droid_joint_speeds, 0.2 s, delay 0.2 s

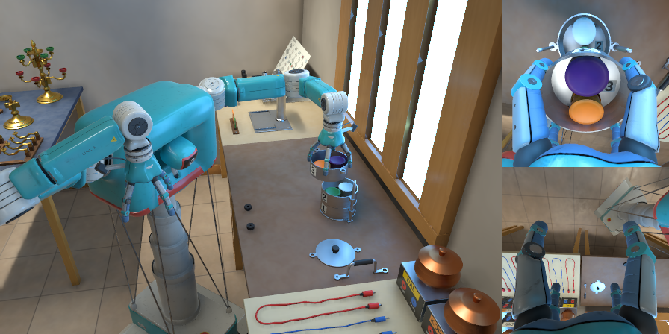R joints 92 86 -49 123 123 -107 -23, 315 -300 1162, 0 0 -100, 0 100 0, 126, tips 0 -73 123, 72 0 123, 0 72 123, -72 0 123. L joints 76 63 -59 91 -88 98 58, 506 315 1010, 0 1 -100, 97 26 0, 121, tips 0 67 124, 65 0 123, 0 -67 123, -69 0 124. Torso joints 437. Base. Camera 978 -812 1761, -49 69 -54, 83 56 -3

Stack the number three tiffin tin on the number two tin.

[0.00, 0.01, 0.00, 0.00, 0.00, 0.00, 0.00, 0.00, 0.000, 0.000, 0.000, 0.000, 0.000, 0.000, 0.000, 0.000, 0.000, 0.000, 0.000, 0.000, -0.13, 0.02, -0.04, -0.29, -0.10, -0.14, -0.36, 0.16, 0.000, 0.000, 0.000, 0.000, -0.005, 0.000, 0.000, 0.000, 0.000, 0.000, 0.000, 0.000, 0.000, 0.000, 0.000, 0.00]
